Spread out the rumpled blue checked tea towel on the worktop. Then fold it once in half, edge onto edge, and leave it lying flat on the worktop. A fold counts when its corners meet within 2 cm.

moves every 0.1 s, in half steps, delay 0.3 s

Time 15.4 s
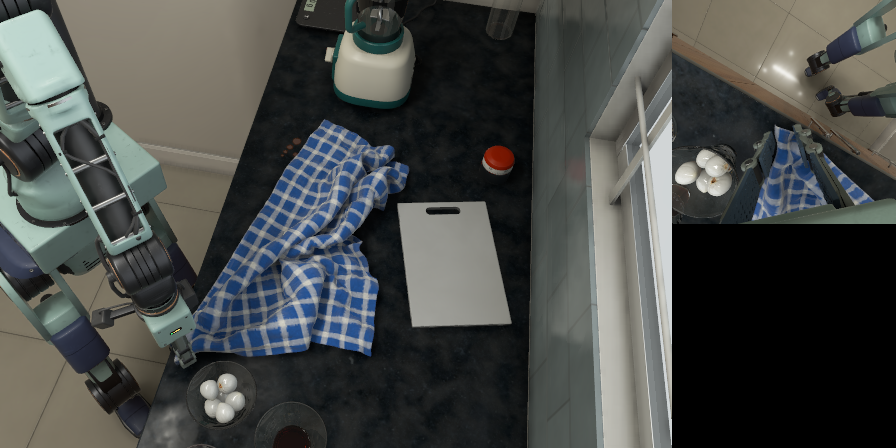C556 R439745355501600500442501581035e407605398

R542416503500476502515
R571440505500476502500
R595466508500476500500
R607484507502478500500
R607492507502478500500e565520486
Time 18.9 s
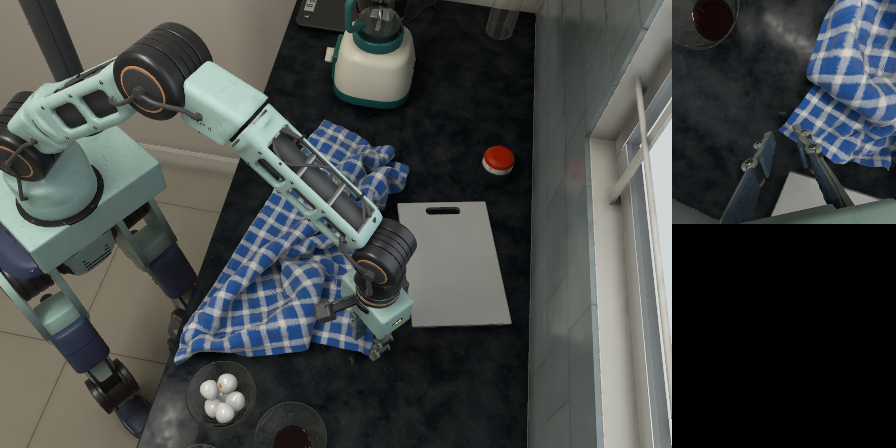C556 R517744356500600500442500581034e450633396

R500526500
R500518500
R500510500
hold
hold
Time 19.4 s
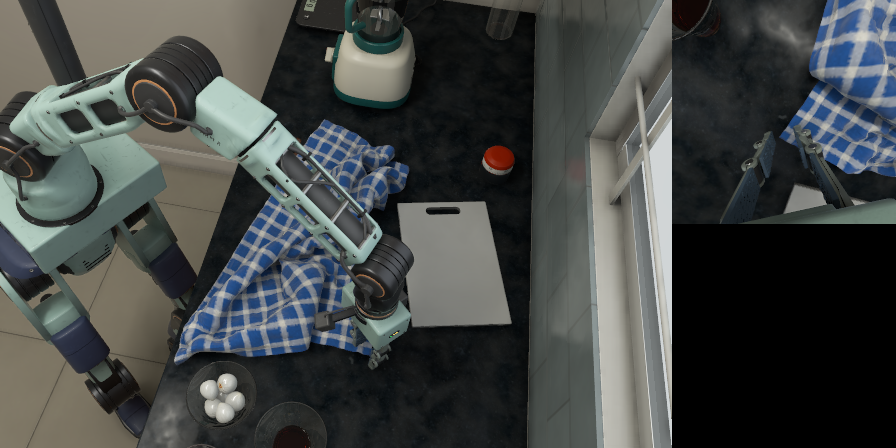C556 R518750356500600500443500582034e452637395

R500510500498500500486
R500512500
hold
hold
R500510498500500500490
R500510498500500500490
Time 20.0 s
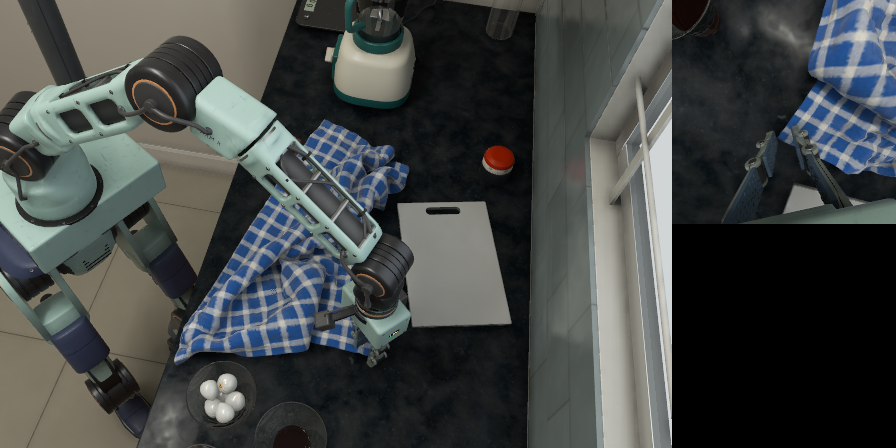C556 R518750357500600500443500582020e452637395

R500510498498500500493
R500508498498500500495
hold
R500506498
hold
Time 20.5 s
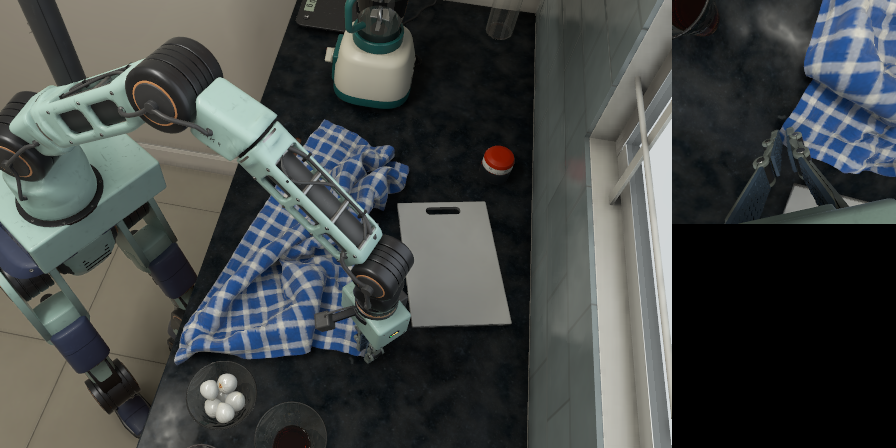C556 R518751357500600500443500582003e452637395

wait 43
R502498496
R507484489500500498500
R517462479498500496500
R524438470496500496500
R537438455496500496500
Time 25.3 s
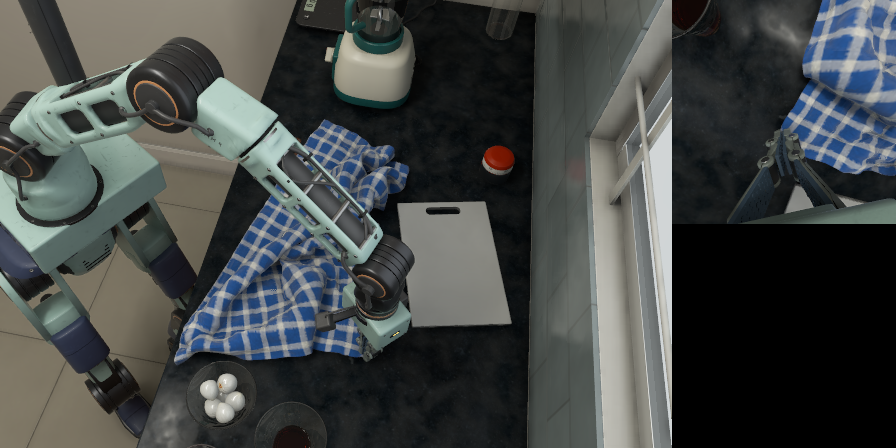C556 R518750355501600500443501582000e452637395

R556456438496500496500
R559484430496500496500
R554510438496500496500
R543526451496500494500
R532536464496500494500
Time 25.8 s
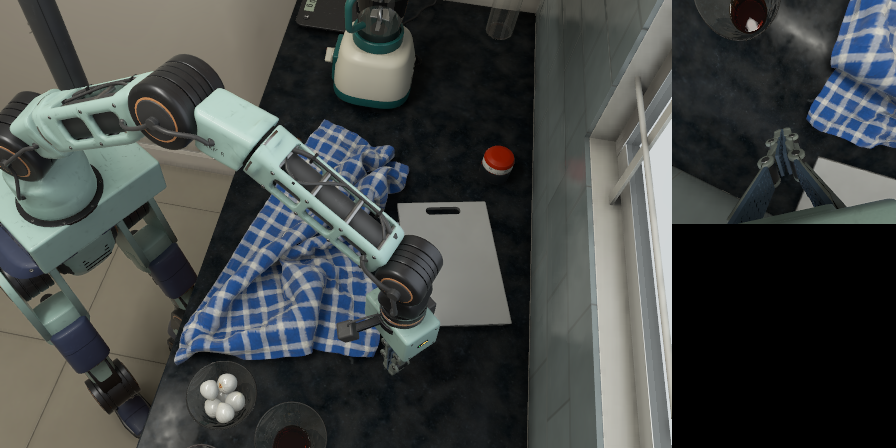C556 R530737342504600496444506582000e454644389

R522538472496500496500
R517536481
R509528487498500498500
hold
hold
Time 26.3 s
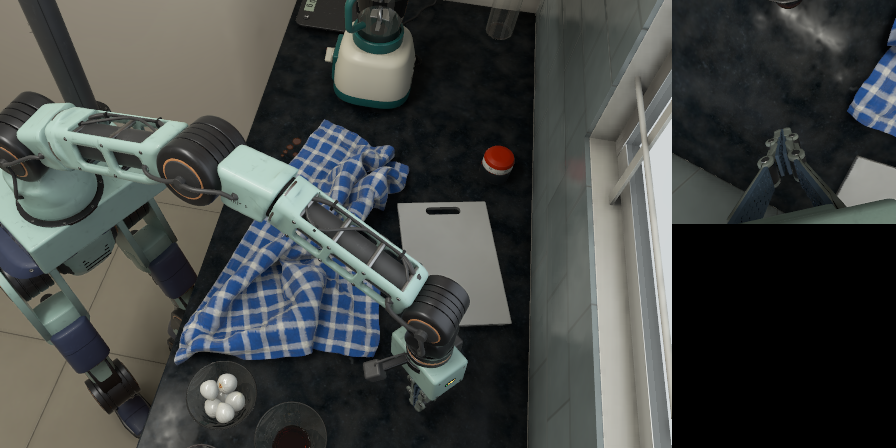C556 R538746332506600493444510582000e459660382

hold
R502500500
hold
hold
R493488509502504500500
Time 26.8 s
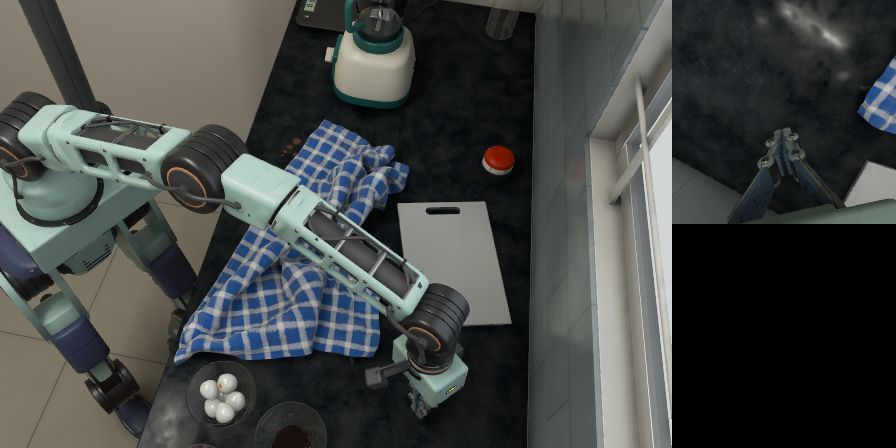C556 R538748331507599492444511582000e460661382

R483474521502508502500
R469462540504512504500
R454462557506516504500e479420546
R443474572506520506500e474416554
R435490583506522506500e471422552
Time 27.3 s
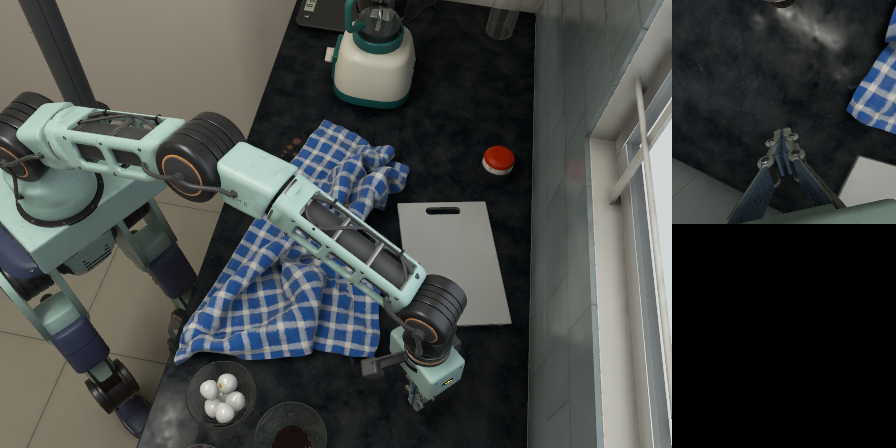C556 R535743336506600494448508585000e458652385

R437500578508520505500e471438546
R444508568506516506500e476456536
R465524546504510506500e491482519
R482540523502506504500e506504506
R493546509
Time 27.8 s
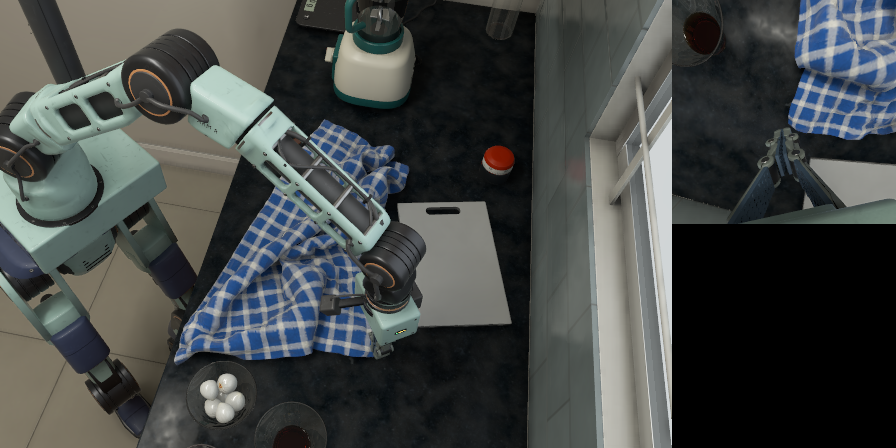C556 R519740356502600499465502594000e449633398

R498540502
R500530500
R502522496
R509512487500502500500
R518506477500506498500
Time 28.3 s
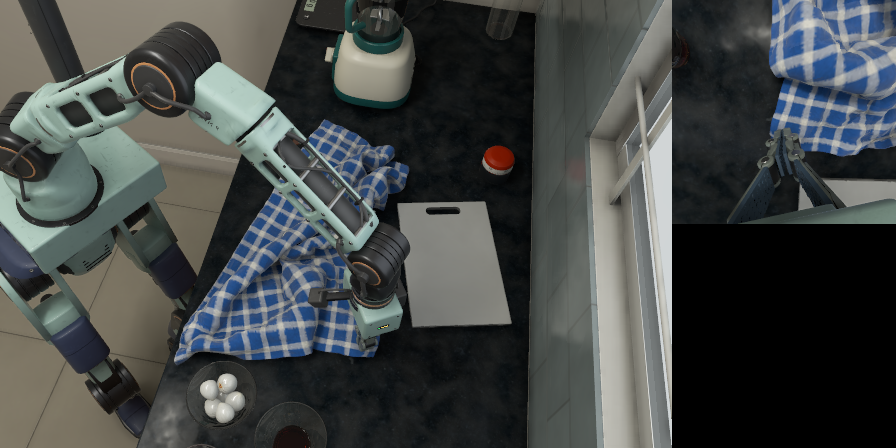C556 R517750359500600500467501594000e452635399

R528506464500510498500
R535504456500512498500
R539504449498514496500
R539504449498514496500
R539504449498514496500
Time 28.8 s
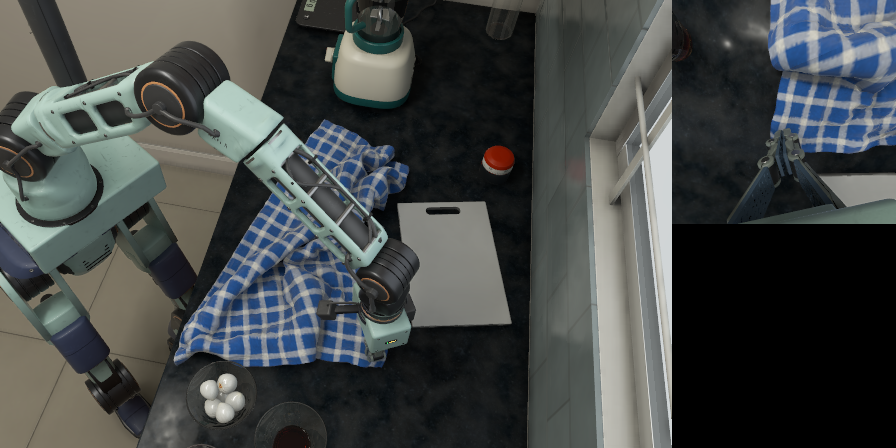C556 R522751352501600499473501596000e455641394

R541504447498514496500
R541504447498514496500
R539504451500512496500
R531504460500510496500
R524504470498508496500
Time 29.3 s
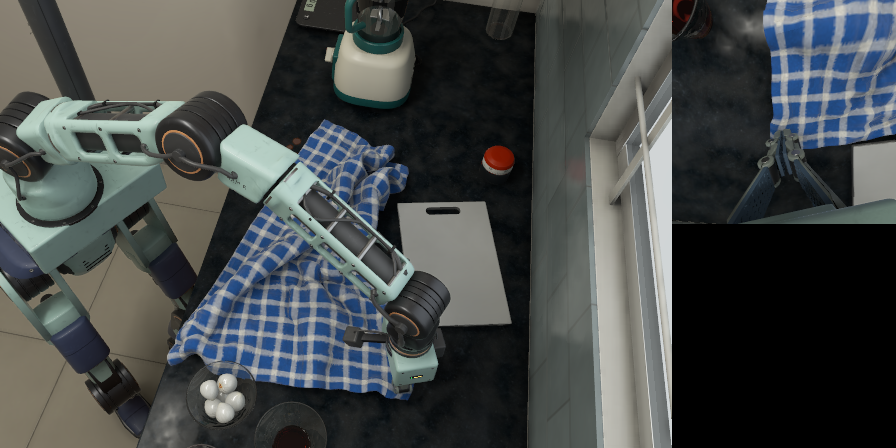C556 R533751339504600497487503599000e460656386

R513504483
R506504494500502498500
hold
hold
hold
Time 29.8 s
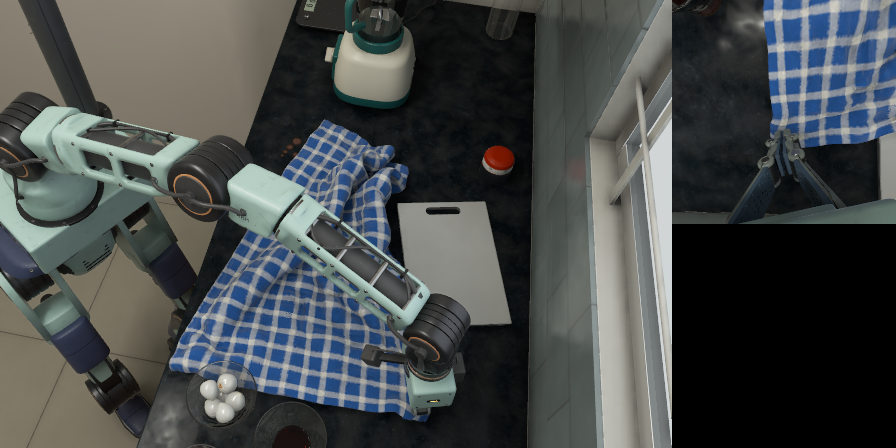C556 R538751332506600496492504600000e461666381

hold
R500490500500506500500
R500470500500514500500
R500444504502520500500
R501428508502528500500
R501428520502534500500
R501438540504536500540
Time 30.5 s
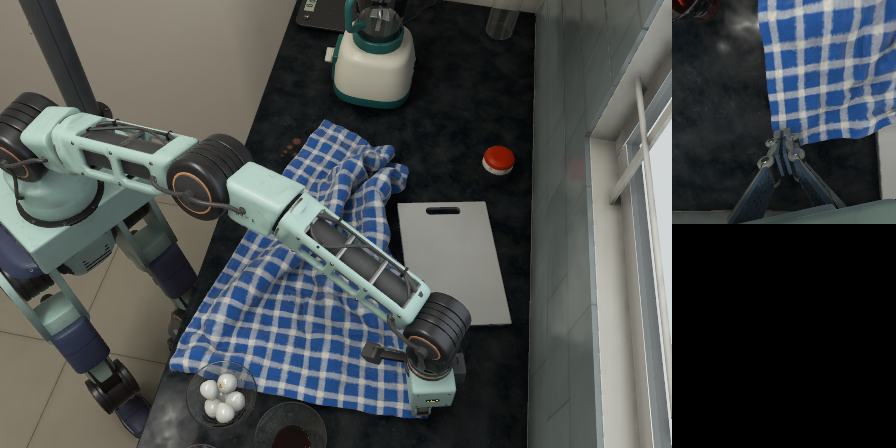C556 R538747332506600496500504600000e460663382

R500454560504536500540
R499472576502536502540
R500484588502536502535e501454570
R500490596502536502500
R501492598502536502500
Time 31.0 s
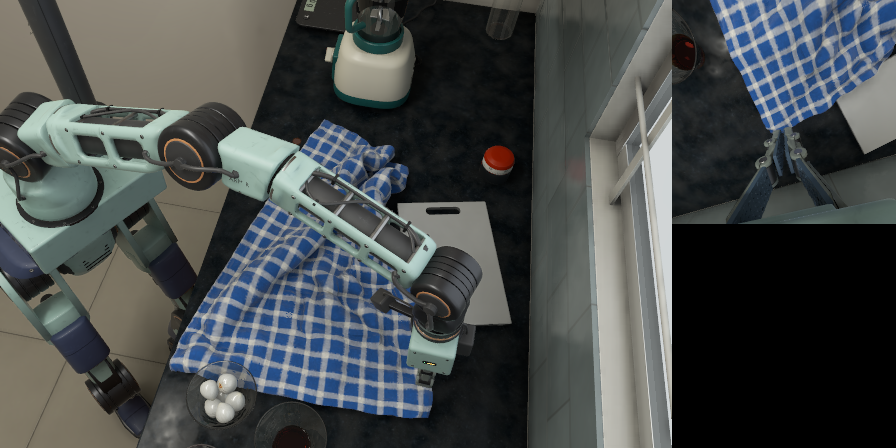C556 R538730343505600497532501595016e459650391

R501492598502536500500
R501492598502538500500
R499490598502538502500
R501492598504536502500
R500492596504536502500
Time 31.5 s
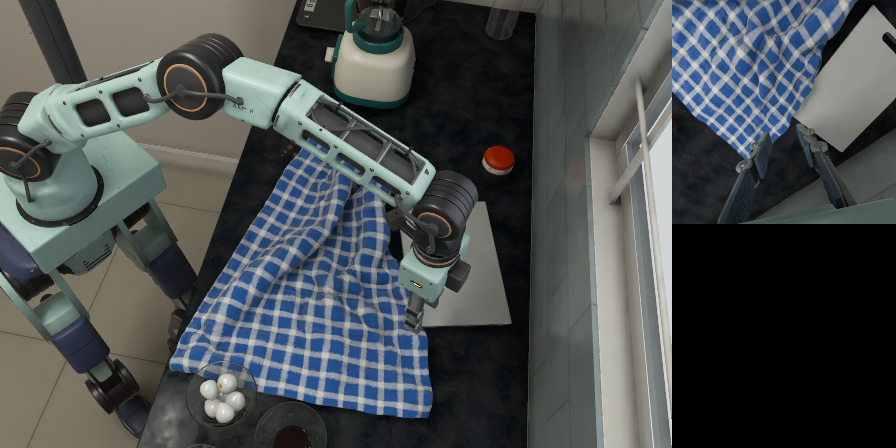C556 R538727370504600497563500578045e457640411

R500492596502536502500
R501492600502536502500
R501492600502538502500
R501492598502538500500
R500494596502536500500
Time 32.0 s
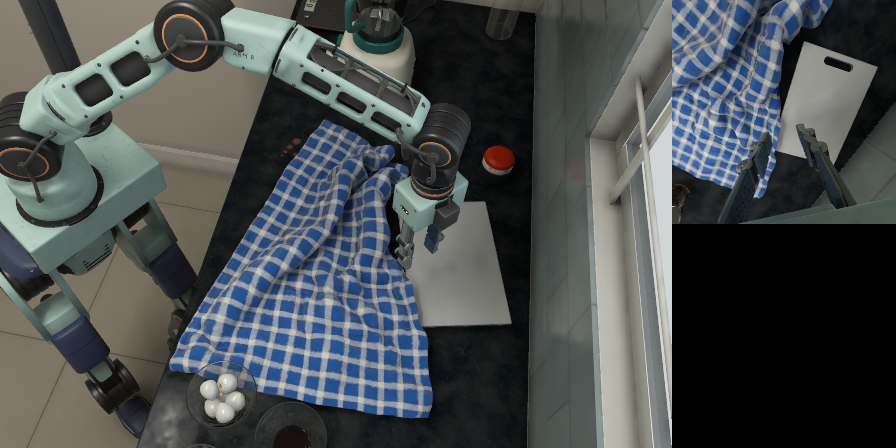C556 R539725397503600498586499551045e455636426

R500498596502536502500
R501502598502538502500e496514554
R499506598502538502500
R496510596502536502500
R498516592500536500500
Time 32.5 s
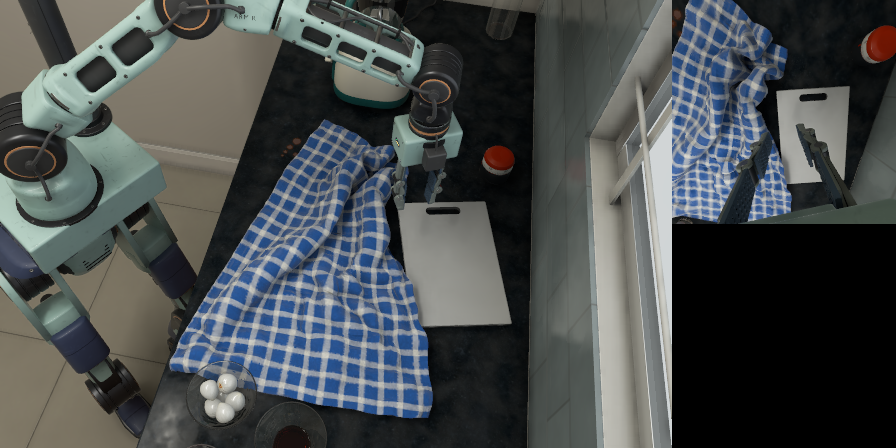C556 R539723424501600499599499517045e453637440

R498520588500534500500
R497518580502532500500
R498516558502524502500
R499512540502516502500
R499506520502508500500
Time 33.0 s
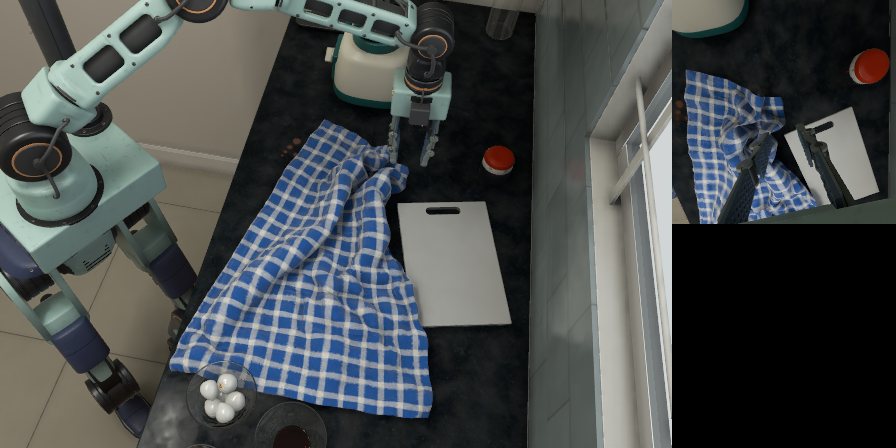C556 R538727450500600499599499483045e451642452

R498500506
R500500500500500500500
R500500500
hold
hold
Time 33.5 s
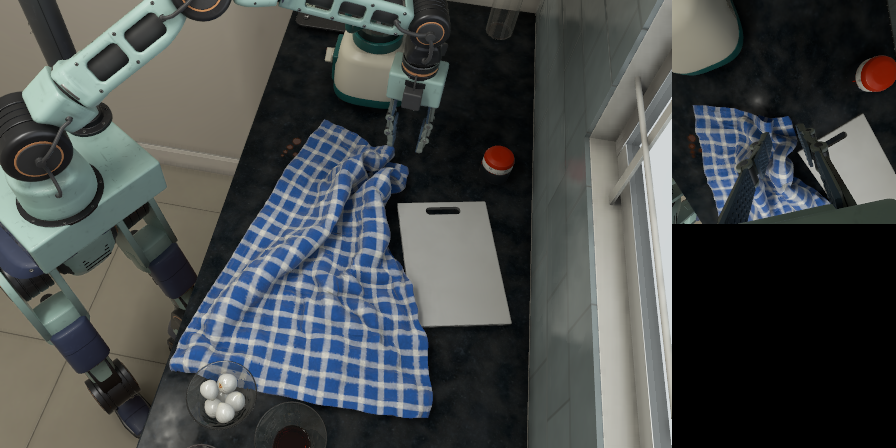C556 R538729457500600500596500473045e452644454

hold
R495502492500506500509
R487502483500512500500
R478504473500518500500
R476506468500524498500
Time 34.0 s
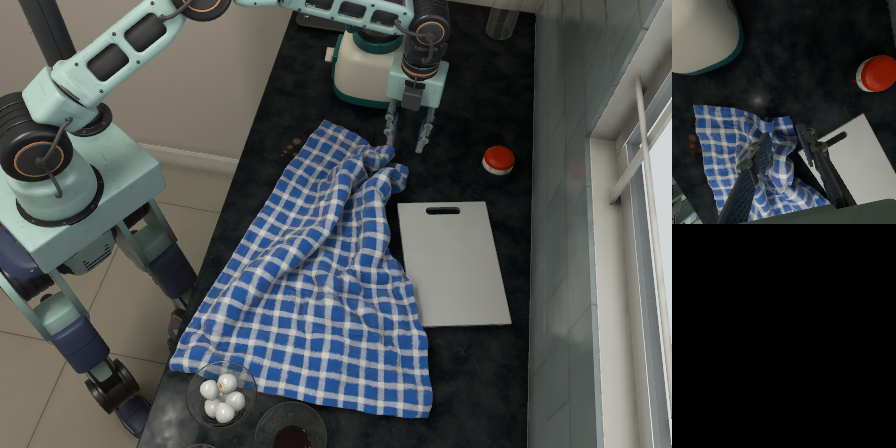C556 R538730457500600499596500471045e451644454

R478510469500524500500
R480514475500518500500
R487522481500512500500
R489528485500508500500
R491532487500506500500
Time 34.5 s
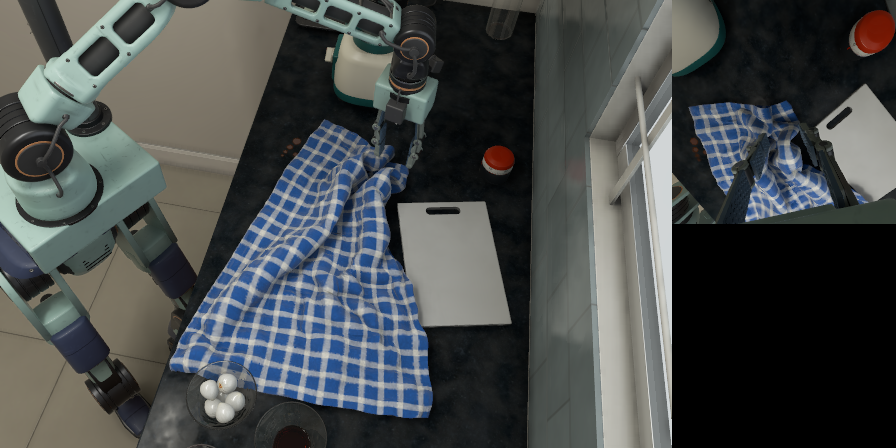C556 R532732449500600500589500453054e447638455

R493530490
R496516496
hold
R500500500
R500500500500500500460
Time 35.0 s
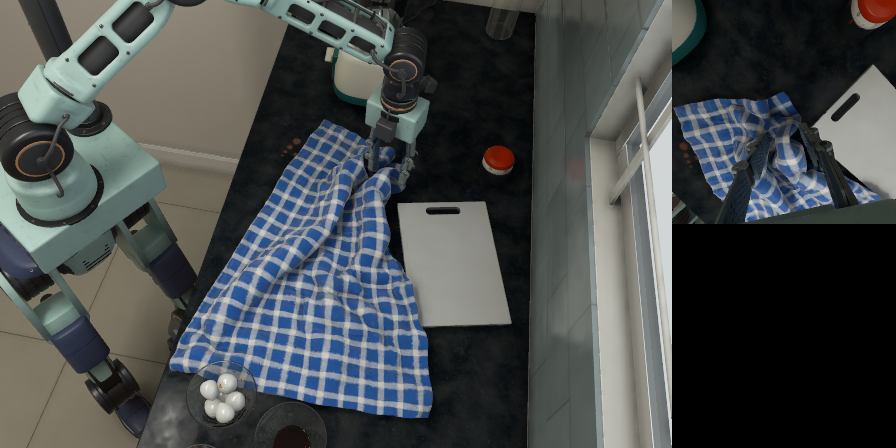C556 R530739446501600500586500449054e447638455

R500500500500500500460
R500500500500500500460
R500500500500500500460
R500500500500500500465
hold
hold
